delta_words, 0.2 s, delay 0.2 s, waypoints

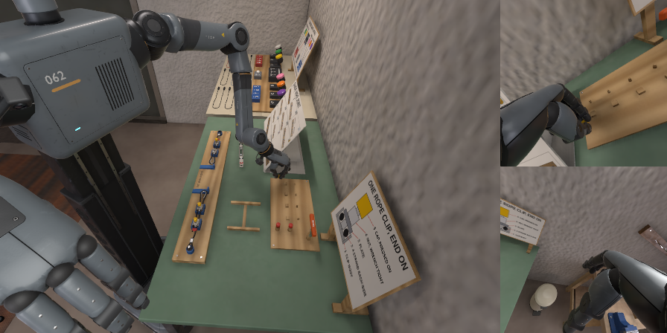R -164 262 106, 0 100 0, 88 0 -47, 96, tips 17 -13 122, 29 106 123, 6 107 125, -18 107 121. L 133 737 740, 1 100 1, -99 1 -13, 3, tips 17 -37 123, 24 -54 125, 6 -58 124, -13 -42 56. Base. Camera 794, 1 68 73, 100 -2 0

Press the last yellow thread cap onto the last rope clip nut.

R right 0 L left 98 up 9 away 27 cw 3 close 3t501490497i500505498m500506497r500500500 B500501500
